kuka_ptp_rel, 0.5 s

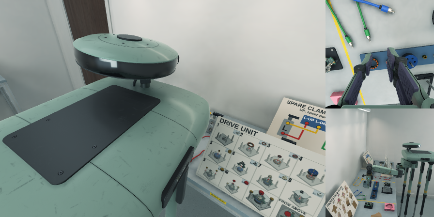R joints -79 107 83 76 75 101 15, 673 370 122, -1 0 -100, -25 -97 1, 30. Torso joints 616. Base. Camera -179 -252 681, 72 42 -55, 51 -86 2

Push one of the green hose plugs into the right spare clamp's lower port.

PTP_REL {A1 8.85, A2 -3.23, A3 5.92, A4 -23.78, A5 3.89, A6 -1.85, A7 -3.94}
